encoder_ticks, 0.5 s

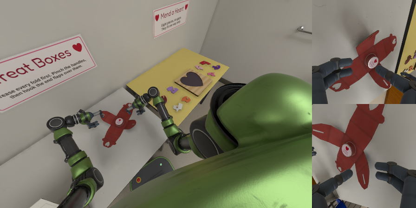R joints 5 6 106 69 -96 111, 511 -88 879, 6 47 -88, -10 -87 -48, 45, tips 0 -32 130, 12 30 130, -12 31 131. L joints 10 17 92 70 -97 107, 585 138 880, 8 -47 -88, 14 -87 48, 46, tips 0 32 130, 12 -31 130, -12 -31 130. Torso joints 575. Base. Camera 96 -36 1570, 49 -29 -82, -51 -86 0
2103,2117,3254,2837,956,3309,45,0,-32,130,12,30,130,-12,31,131,2162,2241,3091,2843,942,3266,46,0,32,130,12,-31,130,-12,-31,130,575,0,0,2048

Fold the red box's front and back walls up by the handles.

2083,2330,2953,2731,910,3190,45,0,-31,130,12,30,130,-12,30,131,2186,2064,3314,2737,903,3299,46,0,32,130,12,-31,131,-12,-31,130,575,0,0,2048
